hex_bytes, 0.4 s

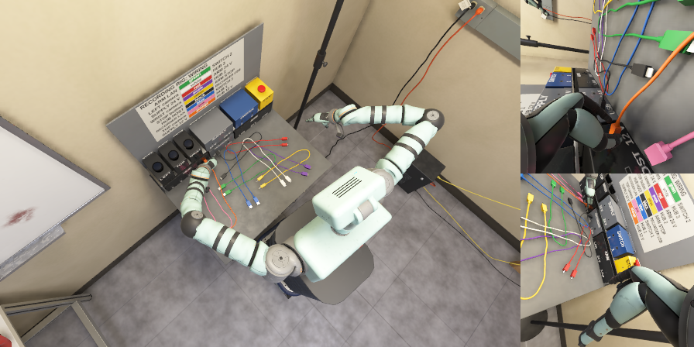R 332 1104 663, 8 97 24, -95 0 30, 61, tips 13 -11 103, 13 89 104, 5 37 63. L -188 1257 511, -40 82 42, -73 0 -69, 14, tips 13 -21 105, 13 -58 106, 6 -37 61. Base. Camera 1304, 5 94 34, 100 -6 0

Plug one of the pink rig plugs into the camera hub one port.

8008008008008008003FB8008008008008008008008008008A394A65087B8038A8D54800800800800800800800800800800800800
